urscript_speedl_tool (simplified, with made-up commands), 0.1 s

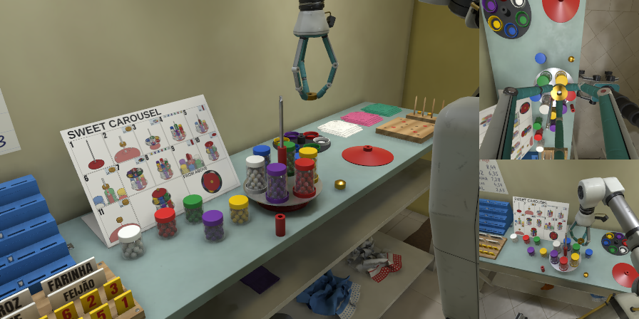R 169 240 926, 0 100 0, 23 0 -97, 29, tips 0 -21 198, 19 11 199, -18 11 199. Base. Camera 527, -3 41 91, 100 6 0

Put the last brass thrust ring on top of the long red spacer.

speedl(in_tool([-0.179, 0.042, -0.125, 0.07, 0.01, 0.00]), a=5)
rq_move(235)
set_thumb([0.000, 0.000, 0.000])
set_index([0.000, 0.000, 0.000])
set_middle([0.000, 0.000, 0.000])
set_base([0.000, 0.000, 0.00])
